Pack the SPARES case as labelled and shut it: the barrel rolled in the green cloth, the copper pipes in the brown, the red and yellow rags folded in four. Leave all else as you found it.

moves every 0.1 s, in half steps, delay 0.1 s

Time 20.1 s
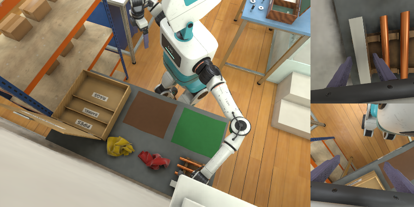C566 R471717451500600500549500413128e453665522 L538790239492598481537521591060e591707308

L500512497
hold
L500500500
L500500500500500500460
L500500500500500500460
L500500500500500500460
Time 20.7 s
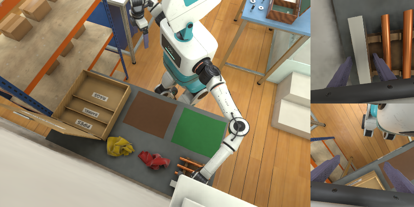C566 R471717451500600500549500413128e454665522 L538792239492598481537521591060e590708308

L500500500500500500460
L499500498500500500469
hold
hold
hold
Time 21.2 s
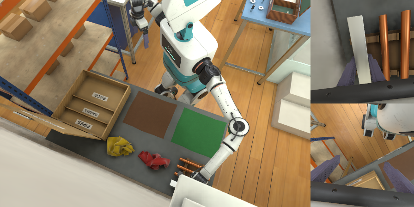C566 R471717451500600500549500413128e454665522 L538793239492598481537520591032e589708308

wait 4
L500494500
L500486503
L501482504
L502482503
L502480503
L501480504
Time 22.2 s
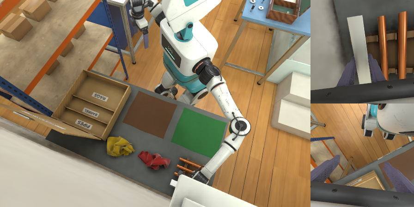C566 R471717451500600500549500413128e454665522 L538789240492598481537520591032e591708308

L500472507
L503464510
L505460511
L505460511
L505462511
